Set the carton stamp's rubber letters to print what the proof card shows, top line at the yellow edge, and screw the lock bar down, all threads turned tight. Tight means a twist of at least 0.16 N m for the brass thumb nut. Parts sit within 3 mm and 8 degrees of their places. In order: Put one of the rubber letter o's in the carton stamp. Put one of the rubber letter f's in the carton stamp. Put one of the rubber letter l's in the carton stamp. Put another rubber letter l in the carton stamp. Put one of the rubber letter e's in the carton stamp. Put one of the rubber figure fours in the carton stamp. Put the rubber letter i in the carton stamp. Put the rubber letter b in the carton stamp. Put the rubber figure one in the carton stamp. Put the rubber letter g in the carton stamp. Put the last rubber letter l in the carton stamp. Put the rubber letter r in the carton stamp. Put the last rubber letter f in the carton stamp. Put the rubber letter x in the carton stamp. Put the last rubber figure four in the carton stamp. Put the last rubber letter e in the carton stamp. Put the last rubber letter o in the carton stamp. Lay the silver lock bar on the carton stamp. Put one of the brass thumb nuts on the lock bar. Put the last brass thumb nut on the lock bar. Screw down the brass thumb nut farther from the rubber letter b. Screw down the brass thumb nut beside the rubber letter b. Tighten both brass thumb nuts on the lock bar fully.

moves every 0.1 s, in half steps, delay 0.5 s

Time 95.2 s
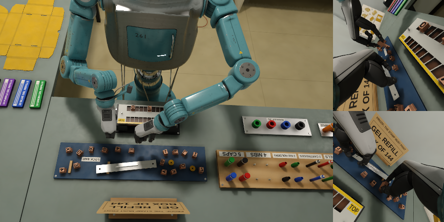C562 R470723345500600498505498400005t515532624i516560626m506544565e422714411 L498732338502598482600500509014t515474625i515433625m507456574e584671382

R519512518
R510512509502500499500
hold
hold
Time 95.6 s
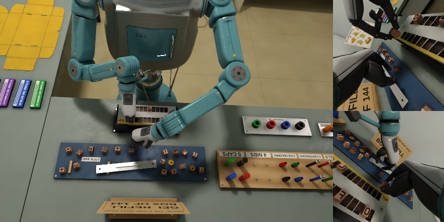C562 R486723361500600498500498400006t515532624i516560626m506545563e430717411 L495735334498598480600500491014t515474625i515433625m507456574e577675381

R500500500
hold
hold
hold
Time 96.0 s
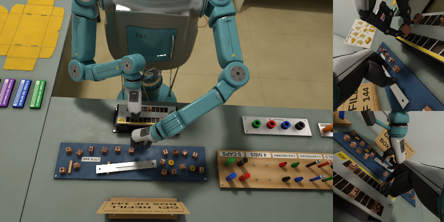C562 R489725364500600498500498400006t515532624i516560626m506545563e431716411 L495735334498598480600500491014t515474625i515433625m507456574e576675381

R499502498
R501504497503498501500
R503506497504498501500
R501506497
R499508498
R500510500
R500512500
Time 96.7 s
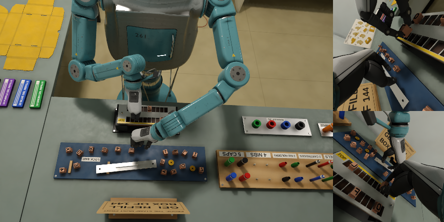C562 R489726364500600498500498400006t515532624i516560626m506545563e431717411 L495735334498598480600500491014t515474625i515433625m507456574e576675381

R500512500
R500512500
R500510500
R500510500
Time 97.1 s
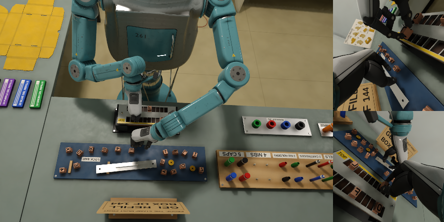C562 R490727364500600500501500400006t515532624i516560626m506545563e431717411 L495735334498598480600500491014t515474625i515433625m507456574e576675381

R500510500
R500510500
R500510500
R500510500
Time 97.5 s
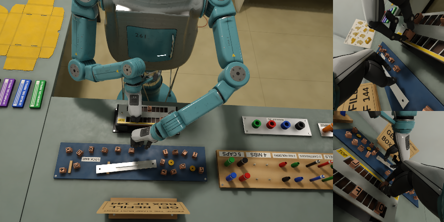C562 R490730364500600500501500400006t515532624i516560626m506545563e430717412 L495735334498598480600500491014t515474625i515433625m507456574e576675381

hold
hold
Rt501507498i501494498 L489504500
R500502500t500503499i500497499 L477510500
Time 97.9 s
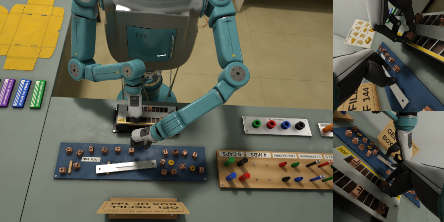C562 R490732364500600500501500400006t515532624i516560626m506545563e430718413 L495735334498598480600500491014t515474625i515433625m507456574e576675381

Rt500499500i500501500 L461516499
Rt500499500 L457518499
R498500501t500498500i500502500 L464514500
R500496500t500501500i500501500 L478510499
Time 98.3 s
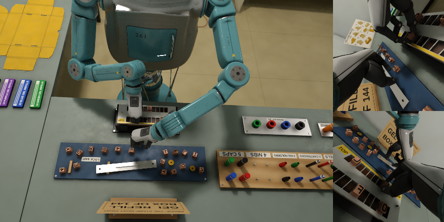C562 R490733364500600500501500400006t515532624i516560626m506545563e430718414 L495735334498598480600500491014t515474625i515433625m507456574e576675381

R500486500t500498500i499503500 L491504499
R499474498t500496500i499506500m500500502
R494464496m500499507
R484460486500504500500t500498500m500499504
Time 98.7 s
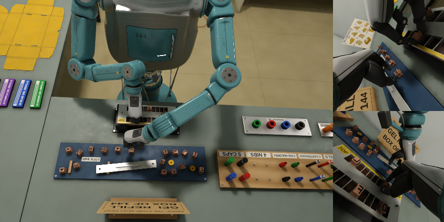C562 R490733364500600500501500400008t515530625i516561626m506545563e430718414 L487738334498598480600500491014t515474625i515433625m507456574e569677380

R459472468500518500500i500501500m500499506 L500500500
R433488450500534500500m500501504
R416498439500546500500e476488487
R411500437500554500500m500500502
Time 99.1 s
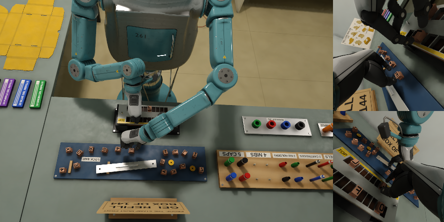C562 R489729364500600500501500400013t515527625i515565626m506545564e430718413 L485739334498598480600500491014t515474625i515433625m507456574e566678380

R410504435501558502500m500500502
R412506434499558503500e507492489
R412512434498558501500m500500502e511492490
R413518436498558501500e509488484
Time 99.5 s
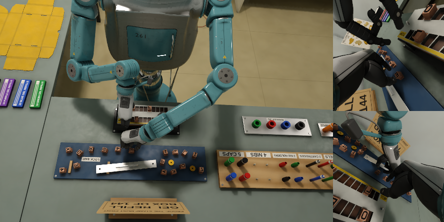C562 R479724356500600500484500401015t515526625i515568626m506544571e429715410 L485739334498598480600500491014t515474625i515433625m507456574e566678380

R413524436498560501500m500499501e508482476
R415528435498560501500
R415530437498558501500
R417532436499556503500
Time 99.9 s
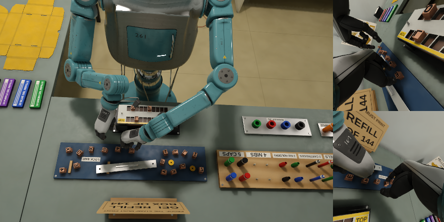C562 R460725342500600501445501416015t515526625i515568626m506544573e427713407 L485739334498598480600500491014t515474625i515433625m507456574e566678380

R421532439499554503500
R426530442498550501500
R436524453498536501500
R450518463498522501500
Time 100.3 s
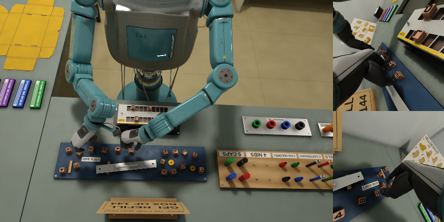C562 R442730328501600500415501447015t515526625i515568626m506543574e429709402 L485739334498598480600500491014t515474625i515433625m507456574e566678380

R468512476
R482508485
R491504493499500503500
hold
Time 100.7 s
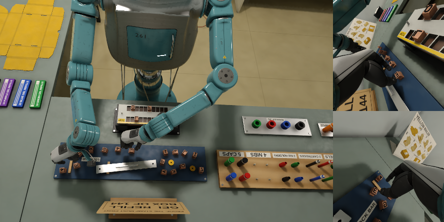C562 R426737316501600501402501482014t515526625i515568626m506543574e433700393 L485739334498598480600500491014t515474625i515433625m507456574e566678380

R502500499500500500500
hold
L500502500
L500508500
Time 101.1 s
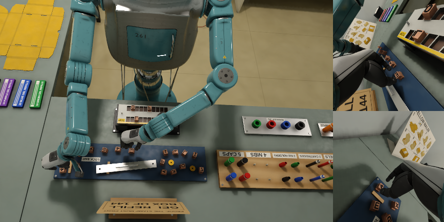C562 R419739312501600500401501489014t515526625i515568626m506543574e435693388 L485739334498598480600500491014t515474625i515433625m507456574e566678380

R500500500 L500516500
L500526500
L500530500498500501500t500496500i500503500
L500528500t500494500i500505500
L500520500t500494500i500505500
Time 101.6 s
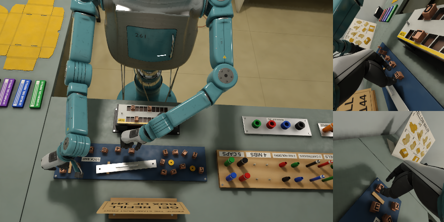C562 R419739311500600500401500489014t515526625i515568626m506543574e435693387 L485739334498598480600500491014t515474625i515433625m507456574e566678380

Lt500494500i500505500
L500502500t500494500i500505500
Lt500497499i500504499
Lt501493497i501507497m500500497
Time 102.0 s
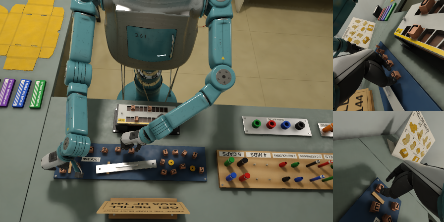C562 R419739311500600500401500489014t515526625i515568626m506543574e435693387 L485744334498598479600500491013t515473625i516433625m507456574e565680381

L500488500t501492497i501508497e502486495
L500472500t501490497i501509497m500500497e507476491
L500446500500490500500m500500497
L501432504502476499500m500500497
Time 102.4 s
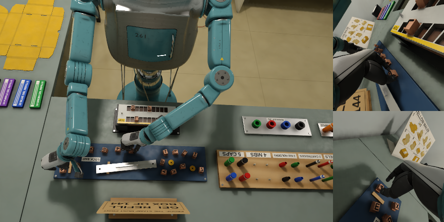C562 R419739311500600500401500489014t515526625i515568626m506543574e435693387 L485746334498598479600500491006t515468625i515438626m507456574e564682382

L505432509502458499500m500500497e535454490
L508446516500444500500e535478498
L510454522500436500500m500500497e529494502
L515458531501428502500
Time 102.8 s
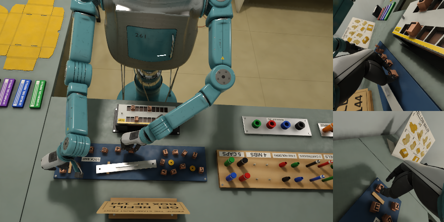C562 R419739311500600500401500489014t515526625i515568626m506543574e435692387 L485744334498598479600500491005t515467624i515439625m507456571e565679381

L521464539501422502500
L527476550499416503500m500500497
L531486557498410501500
L534494560498408501500
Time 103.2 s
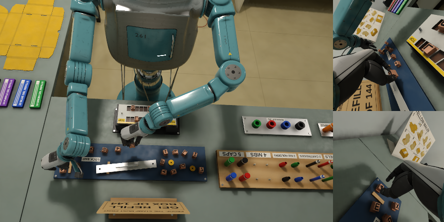C562 R419739311500600500401500489014t515526625i515568626m506543574e435693387 L487731336504598479598499518005t515467624i515439625m507456568e572672379

L534498560500412500500m500499498e458522500
L531502555500422500500e456520501
L528506547501436497500e460512500
L523510539501458497500e473498497
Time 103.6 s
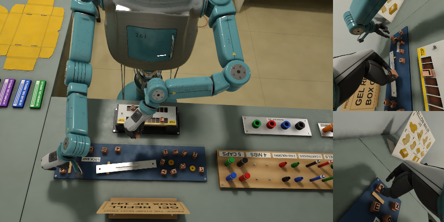C562 R419739311500600500401500489014t515526625i515568626m506543574e435692387 L491724344514598484574500567005t515467624i515439625m507456565e575672380

L517514530501476497500e488488496
L511514519e496486495
L506512511e499488496
L501508504e499494498
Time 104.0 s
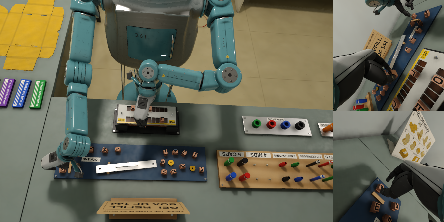C562 R419739311500600500401500489014t515526625i515568626m506543574e435693387 L499722357519598494521502598005t515467624i515439625m507455563e568677380

Le498498501
hold
hold
hold
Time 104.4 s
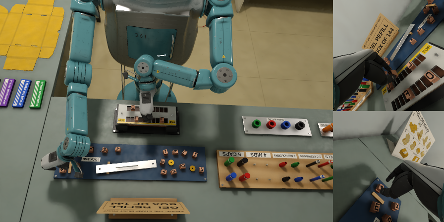C562 R419739311500600500401500489014t515526625i515568626m506543574e435693387 L503725363521598498500502600005t515467624i515439625m507455562e565676380

L500502500500498500500
L499502503501498497500e490492497
L497504503503498497500e485484495
L496508501e492484495
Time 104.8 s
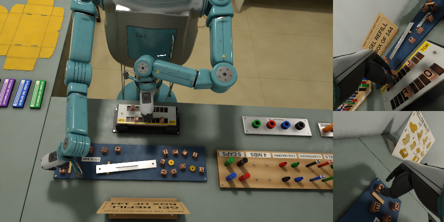C562 R419739311500600500401500489014t515526625i515568626m506543574e435692387 L503726364521598498500502600005t515467624i515439625m507455562e565675380

L500510500e495492498
L500510500
L500510500
L500510500
L500510500
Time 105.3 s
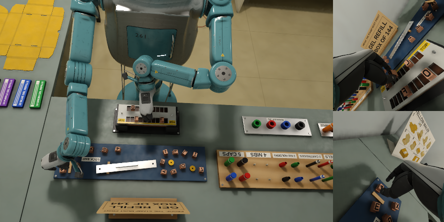C562 R419739311500600500401500489014t515526625i515568626m506543574e435693387 L502726364523597500499500600005t515467624i515439625m507455562e564674379

L500510500
L500510500
L500510500
L500510500
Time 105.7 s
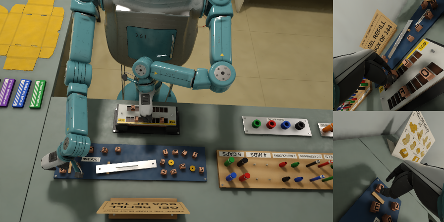C562 R419739311500600500401500489014t515526625i515568626m506543574e435693387 L502729364523597500499500600005t515467624i515439625m507455562e563673379

L500510500
L500510500
hold
hold
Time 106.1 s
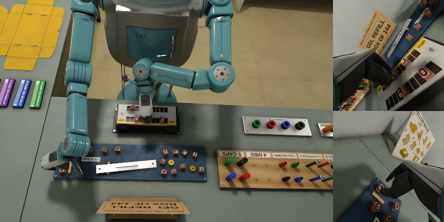C562 R419739311500600500401500489014t515526625i515568626m506543574e435693387 L502731364522597500499500600005t515467624i515439625m507455562e563674379

hold
R500508500 Lt501495499i501505499
R500516500500498500500 L500502500t500499500i500501500
R500526500 Lt500501500i500499500
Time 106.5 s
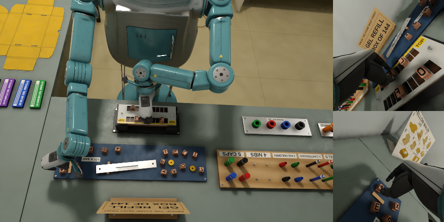C562 R419739311500600500401500489014t515526625i515568626m506543574e435693387 L502733364523597500499500600005t515467624i515439625m507455562e563676379

R500530500t500503500i500496500 Lt500502500i500499500
R500526500t500506500i500494500 L500498500t500502500i500498500
R499520498i500494500 L500494500t500499500i500501500
Rt500505500i501494500 L500484500t500504500i500496500
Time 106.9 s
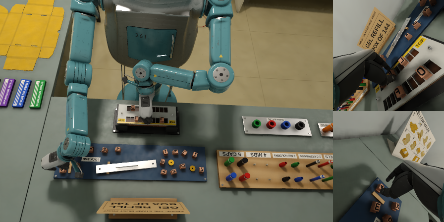C562 R419740312500600500401500489014t515526625i515568626m506543574e435693387 L502733364522597500499500600006t515467624i515438625m507455562e563676379

R500502500t500505500i501494500 L502476499t501505500m500501505
Rt500503499i500496499 L509464495m500501504
R500500500t501506497i501493497m500500498 L521460486500502500500t500502500m499501509
R500488500t501508497i501492497m500500497 L552472466499508504500m500502505e570470500
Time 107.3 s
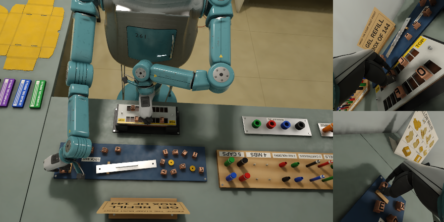C562 R419746312500600500401500488009t515530625i515564626m506543574e436694388 L502732364522597500499500600009t515469625i515436626m507455562e563676379

R502470499t501510497i502491497m500500497 L583492447500516511500m500500506e617472513
R503444501500496500500i501492498m500500497 L602506435501522515500m500500502e643478531
R505422502500486500500m500500497 L607516431503524514500m500500502e643486548
R517416511500462500500t501508498m500500497 L608526429503524514500m499500502e628492560
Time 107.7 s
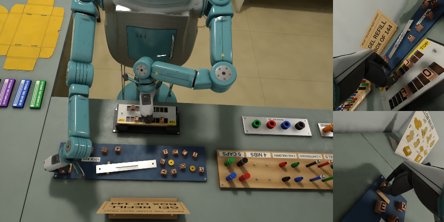C562 R419746311500600500401500488006t515531625i515561626m506543574e436693388 L503726363522597500499500600014t515474625i515433626m507456566e564674379

R531422521500438500500e448536534 L607536431504524516500e611498564
R546444532500422500500m500500497e444542544 L600544436504524516500e586500560
R554466538500414500500e447538547 L591544439503524514500m500499501e560500548
R561484539502412499500e452534549 L573538450502518510500e535500532
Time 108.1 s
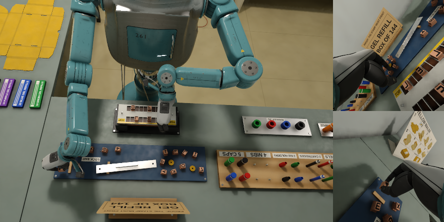C562 R420738311500600500401500486005t515532624i516560626m506544570e435694388 L521725352515599498511500599014t515474625i515433626m507457572e585668381

R564494541502410499500m500500497 L555528463500510506500
R564500541500410500500 L534518477499504504500
R564502541500410500500 L521510486
R564502541502410499500m500501498 L508506493
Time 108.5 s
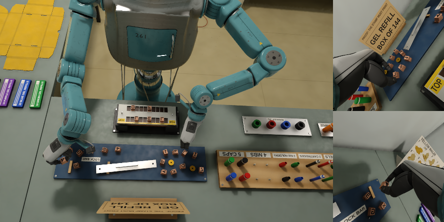C562 R427724316500600499418499443005t515532624i515560626m507544567e425700394 L542733338505600500529499596014t515474625i515433626m506457574e609667394

R566502540501410497500 L501502497
R566502540501412497500
R564502541501412497500
R564500541499410498500
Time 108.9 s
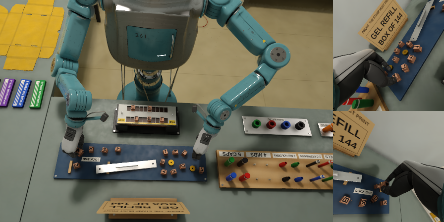C562 R440722325499600499468499405005t515532624i515560626m507544564e416706404 L552739331500600500535500594014t515474625i515433626m506456574e614667399

R566500540499410498500 L500500500500502500500
R565500538501412497500
R565502538502412499500
R566500540501410497500
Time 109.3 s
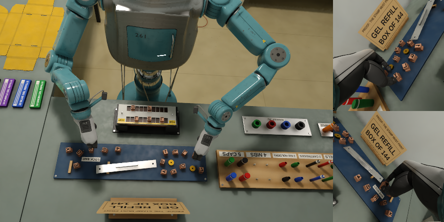C562 R453722334500600499532499405005t515532624i515560626m507545563e409707409 L553739331500600500535500594014t515474625i515433626m506456574e614668399

R564500541501410497500
R563498539501412497500
R563500539500412500500
R566500540500412500500
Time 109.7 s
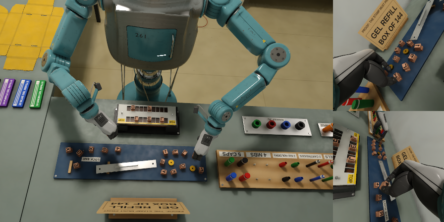C562 R467722342500600499582499443005t515532624i515560626m507545563e407704408 L553739331500600500536500593014t515474625i515433626m506456574e614667399

R564500541500412500500
R564498541502412499500e571464455
R564498541502412499500e564444449
R564500541500412500500e564428449
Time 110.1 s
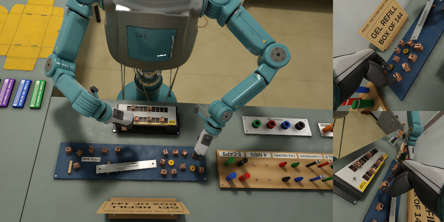C562 R480722351501600500600499505005t515532624i515560626m507545563e414701400 L553739331500600500536500593014t515474625i515433626m506456574e614667399

R564500541500412500500e576424457
R566500542500416500500e588424468
R567500544500422500500e597428480
R566502542499440498500e588442491
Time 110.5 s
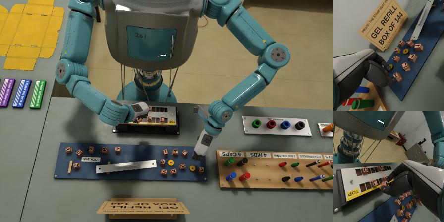C562 R494722360501600501577498564005t515532624i515560626m507545563e428695390 L553739331500600500536500593014t515474625i515433626m506456574e614667399

R561502539499462498500e573460501
R548508532500482500500e551476505
R534510524e534490505
R519514512
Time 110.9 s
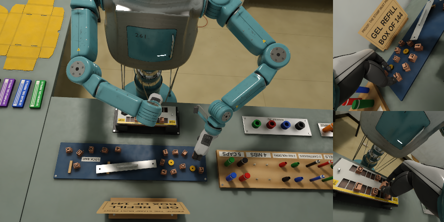C562 R507722369500600501525499597005t515532624i515560626m507545563e444680381 L553739331500600500536500593014t515474625i515433626m506456574e614667399

R508512505
hold
hold
hold
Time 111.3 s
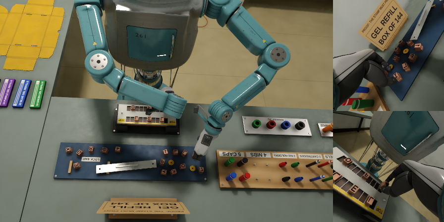C562 R519724376500600501500499600005t515532624i515560626m507545563e460670381 L553739331500600500536500593014t515474625i515433626m506456574e614667399

hold
hold
R500500500499500498500
R500502500501500496500
